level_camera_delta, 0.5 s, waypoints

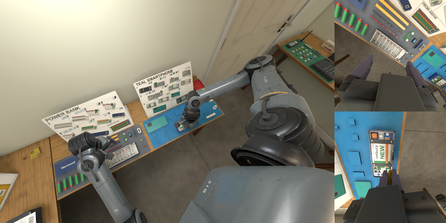R 133 808 259, 0 100 0, 64 0 -77, 13. L -317 680 79, 0 100 0, 62 0 79, 94. Base. Head -52 66. Camera 901, 0 91 41, 100 0 0

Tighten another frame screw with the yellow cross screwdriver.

R500504500500514500495 B500500500
